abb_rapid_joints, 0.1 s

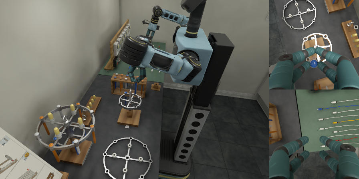R joints 96 117 -76 132 -83 96 -68, 302 -442 351, 20 -2 -98, -10 -100 0, 22, tips 18 -19 131, 19 19 131, -19 19 131, -19 -19 131. L joints 115 27 -105 130 -78 98 82, 322 125 307, 12 40 -91, 96 -28 0, 0, tips 19 9 128, 19 -5 127, -19 -15 130, -19 15 130. Torso joints 752. Base. Camera 215 909 854, 11 -78 -61, -98 -17 4
T_ROB_R: MoveAbsJ [96.3,116.8,-75.9,132.3,-82.9,95.8,-68.4], vmax, fine, tool0;
T_ROB_R: g_MoveTo 21.9;
T_ROB_R: Set_thumb [18.4,-18.8,130.8];
T_ROB_R: Set_index [18.6,19.4,131.2];
T_ROB_R: Set_middle [-18.6,19.5,131.1];
T_ROB_R: Set_ring [-18.6,-18.8,131.1];
T_ROB_L: MoveAbsJ [115.2,26.5,-104.7,129.6,-77.9,98.3,81.7], vmax, fine, tool0;
T_ROB_L: g_MoveTo 0.0;
T_ROB_L: Set_thumb [18.6,9.1,128.2];
T_ROB_L: Set_index [18.6,-4.8,126.9];
T_ROB_L: Set_middle [-18.6,-15.5,130.0];
T_ROB_L: Set_ring [-18.6,14.9,130.2];
Set_torso [752.4];
Set_base [0.0,0.0,0.0];

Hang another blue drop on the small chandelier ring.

T_ROB_R: MoveAbsJ [96.3,116.8,-75.9,132.3,-82.9,95.8,-68.3], vmax, fine, tool0;
T_ROB_R: g_MoveTo 22.1;
T_ROB_R: Set_thumb [18.3,-19.1,130.8];
T_ROB_R: Set_index [18.6,19.2,131.1];
T_ROB_R: Set_middle [-18.6,19.2,131.0];
T_ROB_R: Set_ring [-18.6,-19.5,131.1];
T_ROB_L: MoveAbsJ [116.6,32.6,-107.2,130.9,-74.3,98.9,89.8], vmax, fine, tool0;
T_ROB_L: Set_thumb [18.6,8.2,127.8];
T_ROB_L: Set_index [18.6,-3.0,125.6];
T_ROB_L: Set_middle [-18.6,-5.0,126.0];
T_ROB_L: Set_ring [-18.6,4.7,126.6];
Set_base [-0.1,0.0,0.0];
